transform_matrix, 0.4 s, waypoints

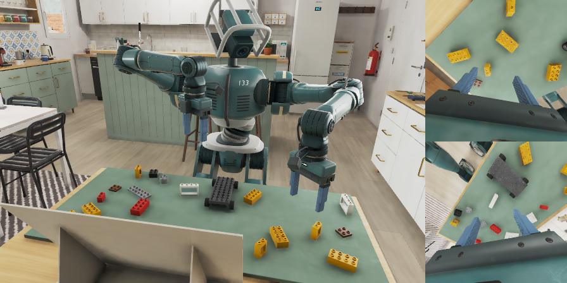R 434 -51 238, 0 0 -100, 60 80 0, 73. L 570 289 135, -1 1 -100, -74 -68 0, 78. Base. Camera 1256 180 546, -91 -19 -36, -21 98 1
right matrix: -0.803 0.596 -0.003 0.434 0.596 0.803 0.003 -0.051 0.004 0.001 -1.000 0.238; gripper: 0.073
left matrix: 0.676 -0.737 -0.013 0.570 -0.737 -0.676 0.013 0.289 -0.018 0.000 -1.000 0.135; gripper: 0.078
base: 0.000 0.000 0.000

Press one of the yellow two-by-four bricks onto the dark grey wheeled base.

right matrix: -0.386 0.922 0.001 0.488 0.922 0.386 0.002 -0.119 0.001 0.001 -1.000 0.180
left matrix: 0.349 -0.937 -0.004 0.596 -0.937 -0.349 0.012 0.234 -0.012 0.000 -1.000 0.101
